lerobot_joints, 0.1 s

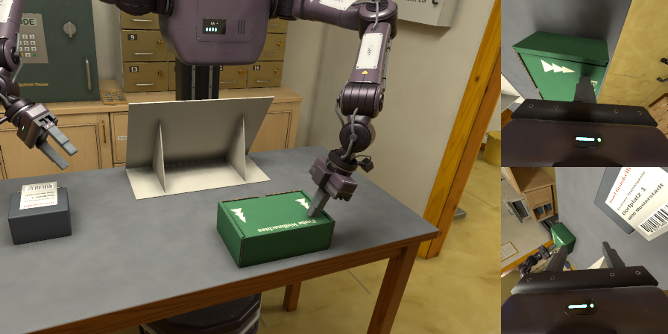R joints 72 124 -116 112 -24 39 -41, 264 -431 171, 49 58 -65, -62 -29 -73, 67. L joints 88 22 -120 70 -49 24 54, 541 86 98, -10 -31 -95, 99 -2 -10, 0. Torso joints 847. Base. Camera 1182 -409 593, -80 40 -44, 41 91 8
{"right_j1.pos": 72.5, "right_j2.pos": 123.8, "right_j3.pos": -115.8, "right_j4.pos": 112.2, "right_j5.pos": -24.5, "right_j6.pos": 39.3, "right_j7.pos": -41.0, "right_grip.pos": 61, "left_j1.pos": 87.8, "left_j2.pos": 22.1, "left_j3.pos": -119.9, "left_j4.pos": 69.7, "left_j5.pos": -49.0, "left_j6.pos": 24.1, "left_j7.pos": 53.5, "left_grip.pos": 0, "t1.pos": 846.9, "forward.pos": 0.0, "left.pos": 0.0, "turn_left.pos": 0.0}

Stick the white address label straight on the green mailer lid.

{"right_j1.pos": 73.9, "right_j2.pos": 128.9, "right_j3.pos": -120.1, "right_j4.pos": 106.2, "right_j5.pos": -23.3, "right_j6.pos": 47.1, "right_j7.pos": -41.8, "right_grip.pos": 61, "left_j1.pos": 87.9, "left_j2.pos": 22.1, "left_j3.pos": -120.0, "left_j4.pos": 69.7, "left_j5.pos": -49.2, "left_j6.pos": 24.1, "left_j7.pos": 53.5, "left_grip.pos": 0, "t1.pos": 845.2, "forward.pos": 0.0, "left.pos": 0.2, "turn_left.pos": 0.0}
